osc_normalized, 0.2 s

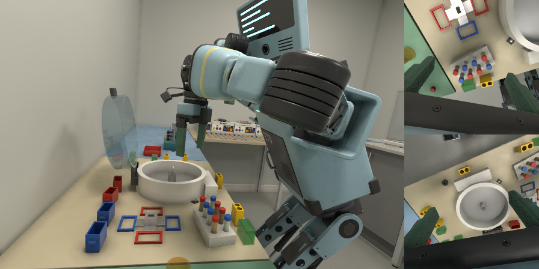R 303 2 368, 0 0 -100, -1 100 0, 110. L 426 252 229, 0 1 -100, -42 -91 -1, 110. Base. Camera 415 819 366, -3 -99 -17, -99 1 10

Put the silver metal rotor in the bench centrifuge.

[0.038, -0.143, -0.279, 0.000, -0.002, 0.036, -0.27, 0.143, 0.038, -0.216, 0.000, 0.002, 0.234, -0.27, 0.000, 0.000, 0.000]
